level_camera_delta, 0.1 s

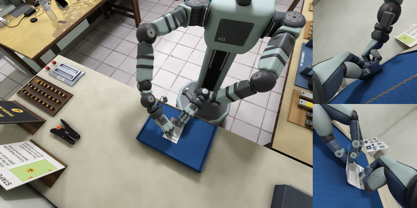R 23 746 242, 22 93 -30, 55 -37 -75, 0, tips 18 37 68, 15 39 104, 5 36 62, -8 34 56. L 60 731 299, -63 55 -54, 21 79 57, 0, tips 13 -38 104, 17 -46 105, 4 -48 105, -11 -50 101. Base. Camera 1606, -6 87 48, 100 6 0

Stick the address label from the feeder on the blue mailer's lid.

R501502499t500500500i499501500m500500500r500500500 Lt501493497i500507497m500503498r500499500
